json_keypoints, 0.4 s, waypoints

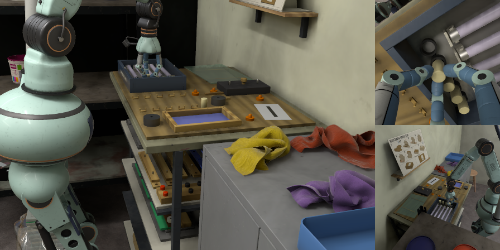R 340 193 70, -1 1 -100, 87 50 -1, 15, tips 0 -15 146, 15 9 146, -12 7 146. Base. Camera -3 -1356 495, 29 88 -37, 95 -30 3
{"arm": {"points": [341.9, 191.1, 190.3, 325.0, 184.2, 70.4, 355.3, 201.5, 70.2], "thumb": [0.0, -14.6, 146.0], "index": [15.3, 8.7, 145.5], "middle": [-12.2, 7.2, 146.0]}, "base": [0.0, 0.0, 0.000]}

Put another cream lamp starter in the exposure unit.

{"arm": {"points": [341.5, 191.1, 184.1, 331.1, 187.9, 64.2, 348.7, 197.9, 64.1], "thumb": [0.0, -1.8, 139.6], "index": [-0.9, -0.6, 136.3], "middle": [4.6, -2.1, 135.7]}}
